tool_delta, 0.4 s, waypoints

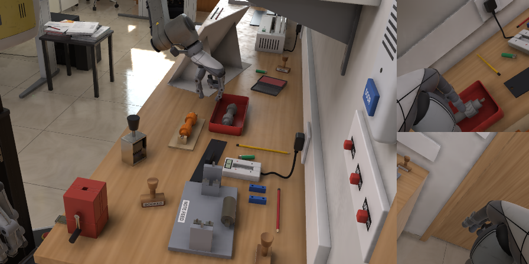R -292 459 457, 0 100 0, 90 0 -44, 104, tips 9 -10 133, 25 112 135, 7 113 135, -11 113 131. L 71 586 1221, 0 100 0, -97 0 23, 21, tips 14 -25 134, 17 -77 136, 7 -47 80, -11 -43 71. Base. Camera 690, 3 51 86, 100 -6 0

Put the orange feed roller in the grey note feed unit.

R500500500500500500500 L567598474500500499501t500500500i500500500m500499499r500500500 B500500500
